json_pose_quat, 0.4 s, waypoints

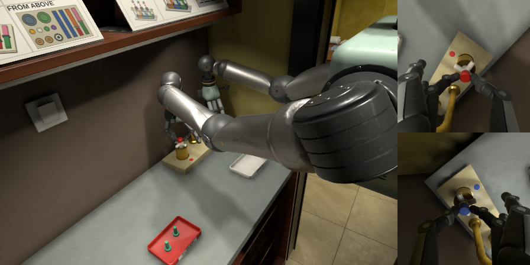R 719 -215 126, -1 -2 -100, -91 41 0, 18, tips 0 -18 145, 23 77 145, 0 18 147, -23 80 145. L 693 13 126, -1 0 -100, 81 58 -1, 18, tips 0 22 145, 23 -78 145, 0 -14 147, -23 -79 145. Base. Camera 13 564 664, 62 -60 -51, -73 -68 -9
{"right": {"position": [0.719, -0.215, 0.126], "rotation": [0.009, 0.542, -0.841, 0.006], "gripper": 0.018, "thumb": [0.000, -0.018, 0.145], "index": [0.023, 0.077, 0.145], "middle": [0.000, 0.018, 0.147], "ring": [-0.023, 0.080, 0.145]}, "left": {"position": [0.693, 0.013, 0.126], "rotation": [0.005, -0.456, -0.890, 0.005], "gripper": 0.018, "thumb": [0.000, 0.022, 0.145], "index": [0.023, -0.078, 0.145], "middle": [0.000, -0.014, 0.147], "ring": [-0.023, -0.079, 0.145]}, "base": [0.000, 0.000, 0.000]}

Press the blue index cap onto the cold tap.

{"right": {"position": [0.718, -0.215, 0.130], "gripper": 0.024, "thumb": [0.000, -0.022, 0.145], "index": [0.023, 0.081, 0.143], "middle": [0.000, 0.023, 0.146], "ring": [-0.023, 0.081, 0.144]}, "left": {"position": [0.692, 0.013, 0.131], "rotation": [0.006, -0.456, -0.890, 0.005], "gripper": 0.024, "thumb": [0.000, 0.025, 0.145], "index": [0.023, -0.079, 0.145], "middle": [0.000, -0.019, 0.147], "ring": [-0.023, -0.081, 0.144]}}
